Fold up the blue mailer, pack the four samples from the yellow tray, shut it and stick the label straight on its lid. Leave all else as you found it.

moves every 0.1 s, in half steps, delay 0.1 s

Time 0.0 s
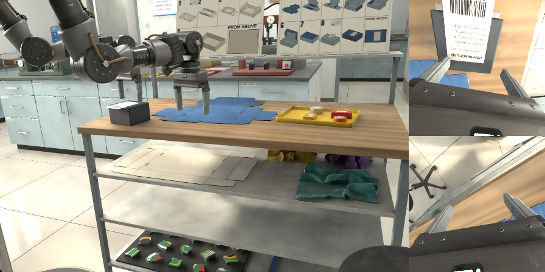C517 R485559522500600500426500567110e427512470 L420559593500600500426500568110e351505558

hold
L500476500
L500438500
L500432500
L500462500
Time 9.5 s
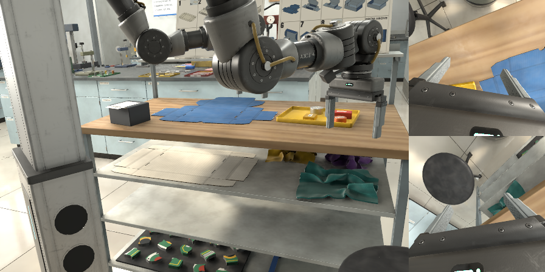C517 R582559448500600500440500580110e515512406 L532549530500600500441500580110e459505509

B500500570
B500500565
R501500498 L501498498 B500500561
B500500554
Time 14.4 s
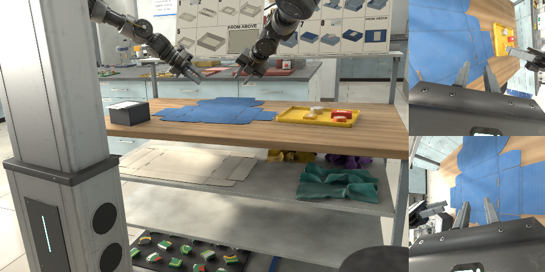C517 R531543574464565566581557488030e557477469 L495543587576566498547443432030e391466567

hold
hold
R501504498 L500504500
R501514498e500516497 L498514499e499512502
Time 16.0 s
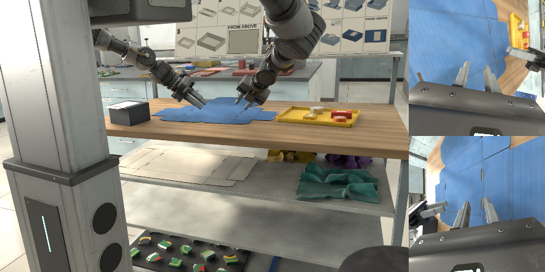C517 R531570574464566566581557488030e557503468 L495570586576565498547443432030e392492566

L500504500
R500498500
hold
hold
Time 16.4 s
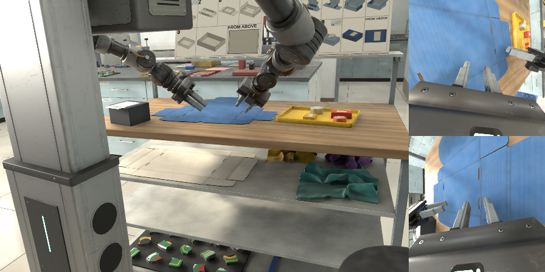C517 R531570574464565566581557488030e557505468 L495570586576565498547443432030e391493567

hold
R497514500 L499514502
R497526500 L497526500
R497528497 L498528499
R500518500 L498520499
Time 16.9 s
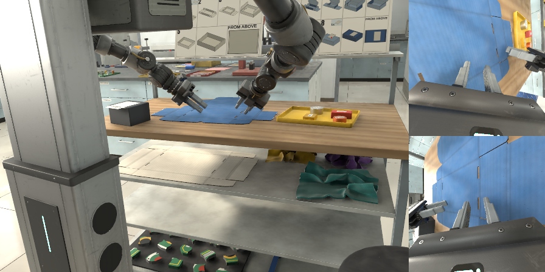C517 R530573574464565566581557488030e556505469 L495573587576566498547443432030e392494566

R501512498 L500512500
R498508499 L500510497
R493508489 L495510491
R488508477 L490510481
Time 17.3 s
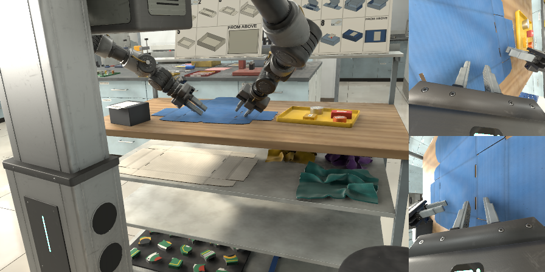C517 R530575573464565567581557488029e555506469 L495574587576565498547443432029e393496565

R481508466 L485510472
R476508457 L481510463
R469510446 L478510458
R466508441 L474510453
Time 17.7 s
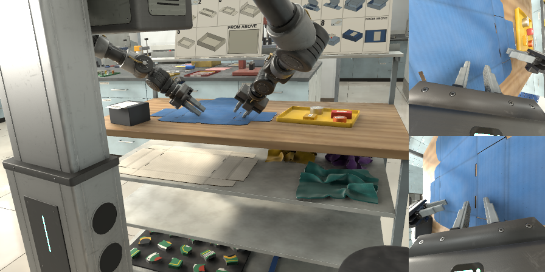C517 R528575568465565567582556488030e558509463 L492574583576565499547444432029e389496565

R461510431 L470510449
R456510427 L469510446
R455510423 L469510446
R455510423 L475510448
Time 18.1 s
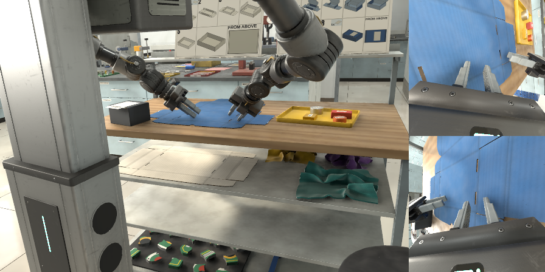C517 R520575555465565568582556488029e562514448 L487574573576565499547444432030e380497564

R461510428 L480510455
R468510435 L489512457
R483510442 L502512463
R498510449 L515510466
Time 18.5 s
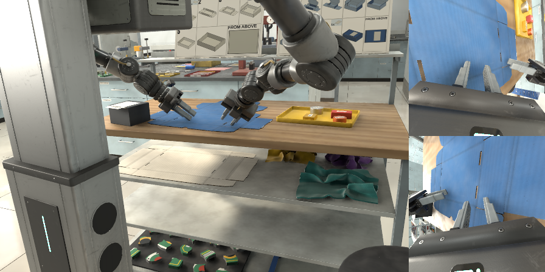C517 R514575543465565568582556488029e564517439 L484574567576565499547444432030e376498563

R509510458497498500500 L526510469
R514510467 L529510475
R509510479 L523510482
hold
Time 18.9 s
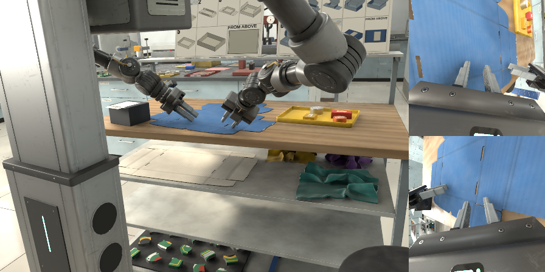C517 R515575535465565567582556489029e566517432 L486575562576565499547444432030e378500562

R501508496
hold
hold
R503494497
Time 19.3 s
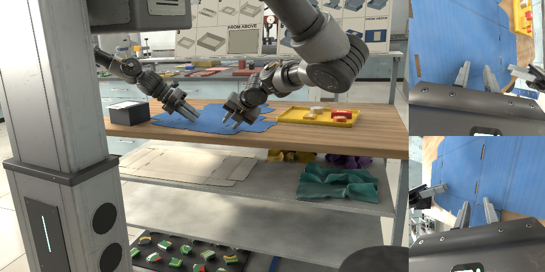C517 R515575534464565567582556489029e567516431 L488575561576565499547444432030e379500562

R505482504
R525482536
R544490573
R556498596
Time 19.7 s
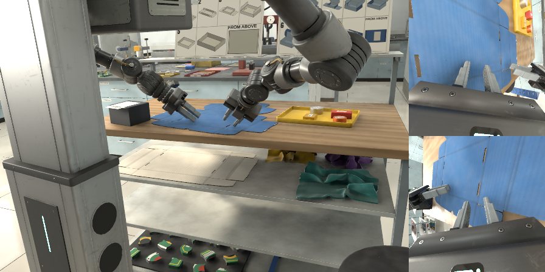C517 R517572536464565567582556489030e568515433 L488575561576565499547444432030e379500562

R554502592
R537506559
R516512521
R503516500
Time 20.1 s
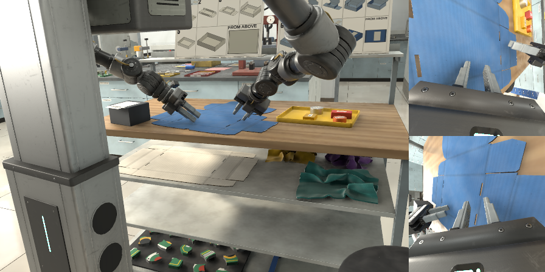C517 R527572553464565567582557489030e566511447 L488575561576565498547444432029e379500562

R501514498
R502512501
R502510501
R505508494 L506510492
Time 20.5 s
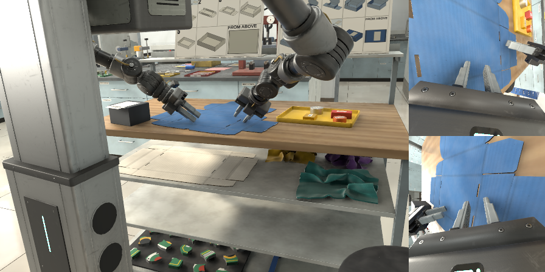C517 R527575552464565567582556489029e565512448 L488575561576565498547444432029e379500562

R511508483 L513510487
R520508470 L524508478
R529508462 L533508470
R535510461 L536508463e532512496
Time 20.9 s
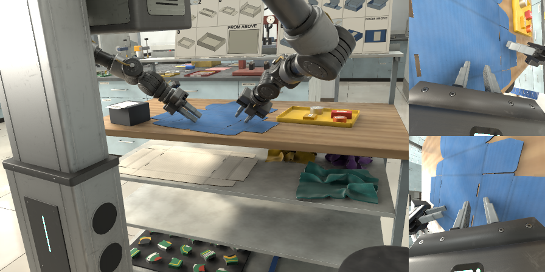C517 R529575550464565567582556489029e566512445 L490575560576565498547444432029e381501561

R535510467 L536510460
R528510476 L526510462
R520510485 L518510466
hold
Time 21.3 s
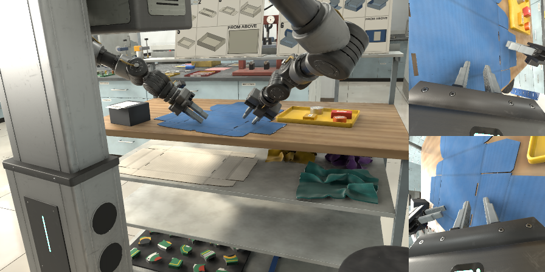C517 R535575544464565567582556489029e570510439 L495574553576565499547444432030e385503561

R505508497
R503508497
hold
hold
R499508492 L501508483
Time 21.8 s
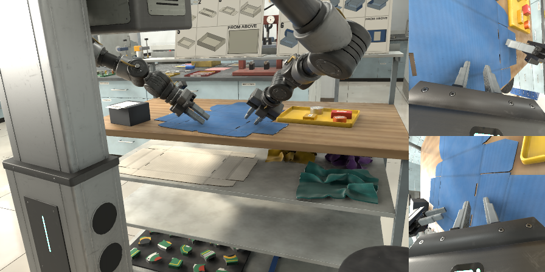C517 R536575544464565567582556489029e570510439 L496575551576565499547444432030e386503560

R496508486 L496508471
R491508477 L490510455
R484508466 L482510446
R476510451 L474510437
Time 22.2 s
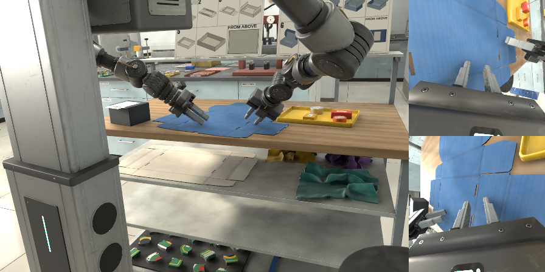C517 R535575541465565567582556489029e571510437 L495574546576565499547444432030e385504560

R470510442 L471510435
R467510439 L473512439
R469510443 L475510446
R474510453 L480510458
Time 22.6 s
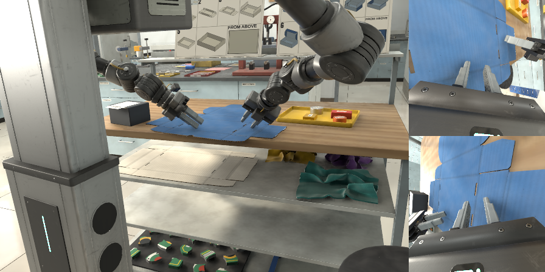C517 R530575531465565568582556489029e572511428 L490574536576565499547444432029e380508557

R478510464 L486510467
R485510477 L491510480
L495508488
hold
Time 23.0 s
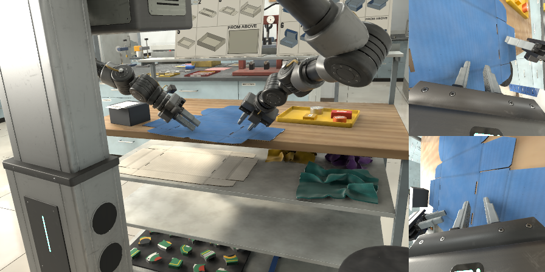C517 R528575526465565568582556489029e573512422 L488575531576565499547444432029e378509555

hold
R476494519483502502471
R455482545469506503500 L496506492500500500470
R433484574458508504500 L482492478508498496500
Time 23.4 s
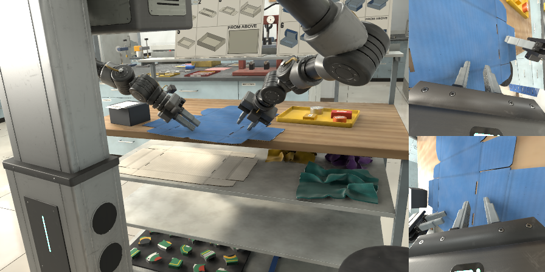C517 R526574527465569564582555484030e573512424 L488574530576565499547444432030e378509555

R433498587449508502500 L463480464519498493500e459520474
R430504590446508499500 L444482446531496487500e439544442
R432504582449508499500 L434496435540494484500e432568407
R455512551467506499500 L427512429542492483500
